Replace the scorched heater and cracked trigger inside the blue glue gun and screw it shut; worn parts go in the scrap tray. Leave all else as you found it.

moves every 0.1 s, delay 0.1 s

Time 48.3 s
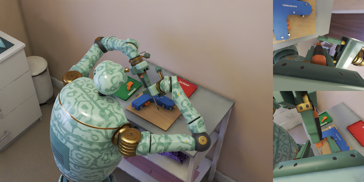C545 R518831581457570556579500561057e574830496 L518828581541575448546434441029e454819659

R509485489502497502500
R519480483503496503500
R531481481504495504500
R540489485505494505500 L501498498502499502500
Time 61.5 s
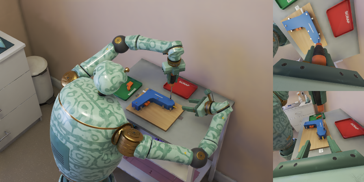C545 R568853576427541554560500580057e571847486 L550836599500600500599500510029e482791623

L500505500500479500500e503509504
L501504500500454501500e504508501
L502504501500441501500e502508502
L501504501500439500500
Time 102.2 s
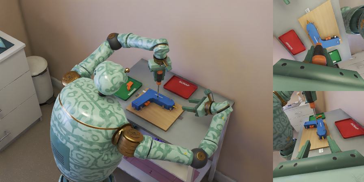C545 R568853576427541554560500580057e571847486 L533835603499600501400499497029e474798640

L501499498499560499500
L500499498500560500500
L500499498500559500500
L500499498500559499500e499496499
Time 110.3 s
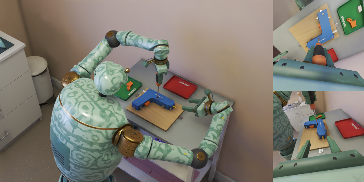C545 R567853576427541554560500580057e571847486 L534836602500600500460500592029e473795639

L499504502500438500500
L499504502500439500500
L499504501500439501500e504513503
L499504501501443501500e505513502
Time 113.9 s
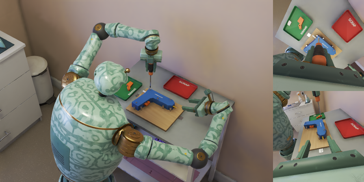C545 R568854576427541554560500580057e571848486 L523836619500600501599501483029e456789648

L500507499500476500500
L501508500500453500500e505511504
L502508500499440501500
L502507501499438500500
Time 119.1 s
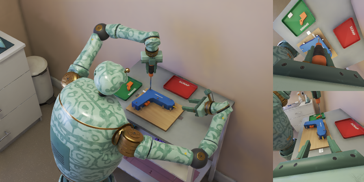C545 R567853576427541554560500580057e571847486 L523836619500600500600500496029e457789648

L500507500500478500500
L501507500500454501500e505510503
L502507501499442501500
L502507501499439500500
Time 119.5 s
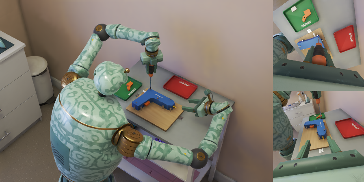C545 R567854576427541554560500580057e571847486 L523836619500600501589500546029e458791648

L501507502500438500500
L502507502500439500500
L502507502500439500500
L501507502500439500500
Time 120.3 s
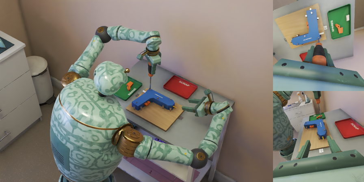C545 R567853576427541554560500580057e571847486 L524836621499600501440499580029e459795650

L499507502500439499500e502515506
L499507502500439500500e501515506
L499507502500438499500e503515505
L499507502501438499500e503516505
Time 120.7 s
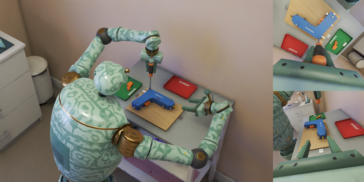C545 R567853576427541554560500580057e571847486 L523836621499600500400499507029e460800651

L499507501501439500500
L498505500501439500500
L498504500501439500500
L499504500500438500500
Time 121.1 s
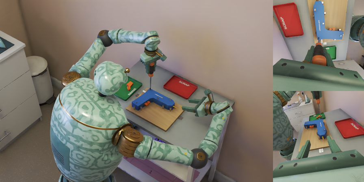C545 R567853576427541554560500580057e571847486 L522837621500600500430500428029e461804652

L499505500500438500500
L500505499501443500500
L500504500501463500500
L500504501501484500500
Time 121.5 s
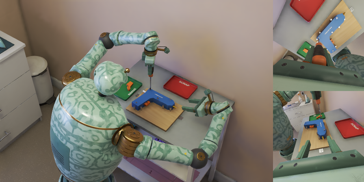C545 R567853576427541554560500580057e571847486 L522837620499600500496500400029e463808653

hold
hold
L501498501
L501494501501503500500
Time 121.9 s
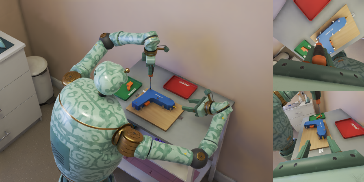C545 R567853576427541554560500580057e571847486 L522837620499600499499499400029e463808653

L500493502501524499500
L499496501501546499500
L500498501500557500500
L501499501500559500500
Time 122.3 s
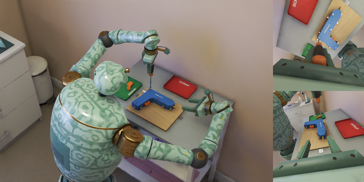C545 R567853576427541554560500580057e571847486 L522835621500600500447500415029e461803652

L501499501500559500500
L501499501500560500500
L502499500500560500500e498493498
L502499499500560499500
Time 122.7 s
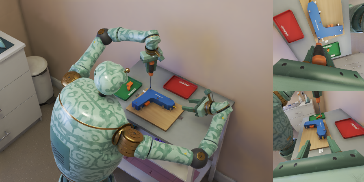C545 R567853576427541554560500580057e571847486 L523835621500600501401500485029e460799651

L502500499500560499500
L501499498500560500500
L501499498500560500500
L501499498500560500500
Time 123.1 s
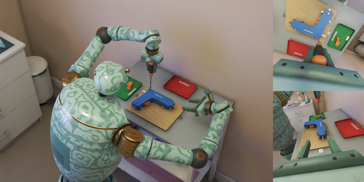C545 R567853576427541554560500580057e571847486 L524835621500600501425499566029e459796650

L500499498499559500500
L500499498499559500500
L499499498500560499500
L499500497500560499500
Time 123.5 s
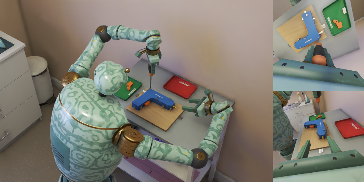C545 R568853576427541554560500580057e571847486 L524835620500600500501500600029e458793649

L498499497500560500500
L498499498500560500500
L498499498500560500500
L497500499500560500500
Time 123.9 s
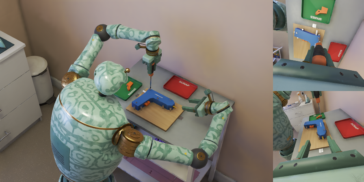C545 R568853576427541554560500580057e571847486 L524835619500600501577500564029e458790648

L497501499500560500500
L498502500500555500500
L498505500500535500500
L499506499500510500500
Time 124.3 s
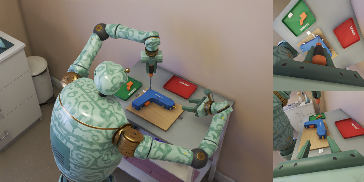C545 R567853576427541554560500580057e571847486 L523836619500600501600500497029e456789648

L500507499500479501500
L502507500499454501500
L502507501499442501500
L501507501499439500500e505513505
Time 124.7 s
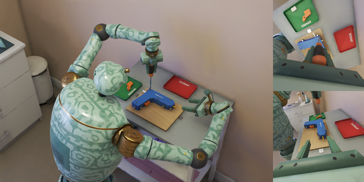C545 R567854576427541554560500580057e571847486 L524836619500600501589500546029e457790648

L501507501499439500500
L501507502499439500500
L501507502499439500500
L501507502499438500500
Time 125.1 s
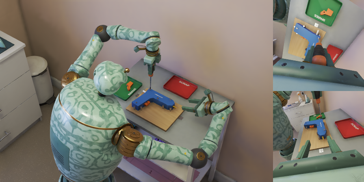C545 R567853576427541554560500580057e571847486 L524836620500600501523499597029e459793649

L501507502500438500500
L500507502500439500500
L500506503500439500500
L500506503500439499500
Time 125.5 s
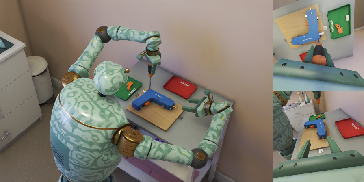C545 R567853576427541554560500580057e571847486 L524836620499600501441499580029e459795649

L499506502500438499500
L499506502501438499500
L499506502501439499500e501515506
L499506502501439499500e502517506
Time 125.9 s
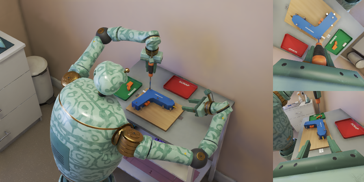C545 R567853576427541554560500580057e571847486 L523836621499600500400499507029e460799651

L499506502501439500500
L499506501501438500500
L499506500501438499500
L500506500501439499500
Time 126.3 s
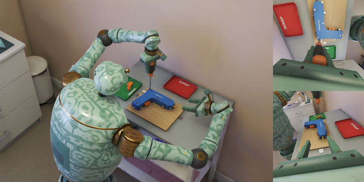C545 R567853576427541554560500580057e571847486 L522837621500600500431500428029e461804652

L499503500501439500500
L500503499501443500500
L500503500501463500500
L500503501501484500500
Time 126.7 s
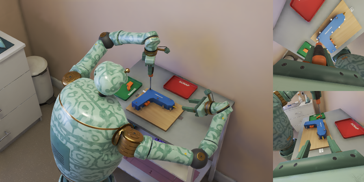C545 R567853576427541554560500580057e571847486 L522837620499600500496500400029e462807652

hold
hold
L500498501
L500494501501503499500
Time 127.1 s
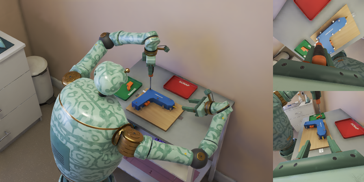C545 R567853576427541554560500580057e571847486 L522837620499600499499499400029e462807652

L500493502501523499500
L500496501501546499500
L500498501500557500500
L501499501500559500500
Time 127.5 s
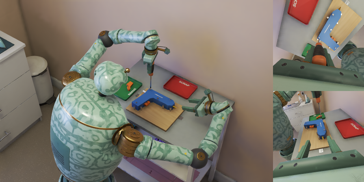C545 R567853576427541554560500580057e571847486 L522835621500600500448500415029e461803652

L501499501500560500500
L501499500500560500500e499494498
L502499500500560500500
L502500499500560500500
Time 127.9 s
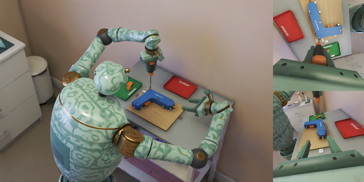C545 R568853576427541554560500580057e571847486 L523835621500600501401500485029e460799651

L501499499500560499500
L501499499500560499500
L501499498500560500500
L501499497500560500500
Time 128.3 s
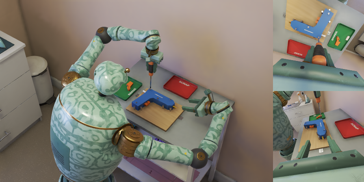C545 R567853576427541554560500580057e571847486 L524835621500600501425499566029e459796650

L500499498499559500500
L500499498499559500500
L500499498500560500500
L499499497500560500500
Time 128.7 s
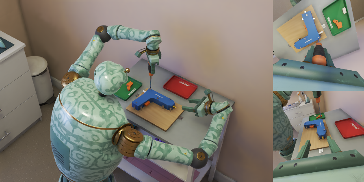C545 R567853576427541554560500580057e571847486 L524835620500600500501500600029e459793648

L498499497500560499500
L498499498500560499500
L498500499500560500500
L498500499500560501500
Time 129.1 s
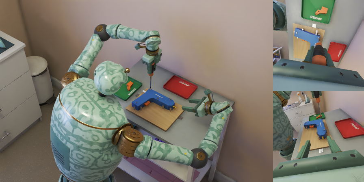C545 R567853576427541554560500580057e571847486 L524835620500600501577499564029e458790648

L497501499499560500500
L497502499499556500500
L498505500500535500500
L499506500500510500500
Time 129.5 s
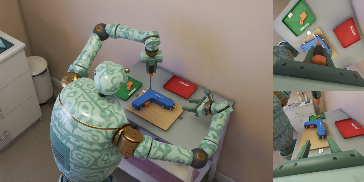C545 R567853576427541554560500580057e571847486 L523836619500600500600500496029e457789648

L501506500501478500500
L501504501501454500500
L502504501501442501500
L502504502501439501500
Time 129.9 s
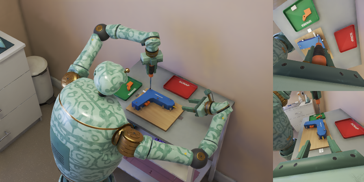C545 R567853576427541554560500580057e571847486 L524837619500600499589500546029e457791648

L501504502501439501500e505510503
L501504503501439500500
L500504503501439500500
L500504503501438500500
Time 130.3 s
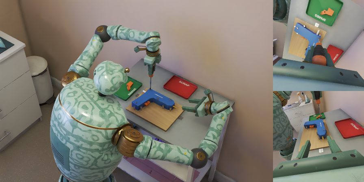C545 R567853576427541554560500580057e571847486 L524837620500600500523500597029e459794649

L500503503501438501500
L499503503501439501500
L499503503501439500500
L498503503501439500500
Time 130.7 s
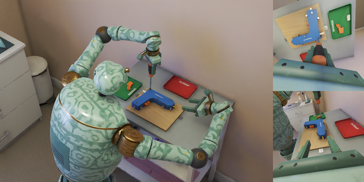C545 R567853576427541554560500580057e571847486 L524837620500600500440500580029e459796650

L498503503501439501500
L498503502501439501500
L498503501501439501500
L498503501501439500500
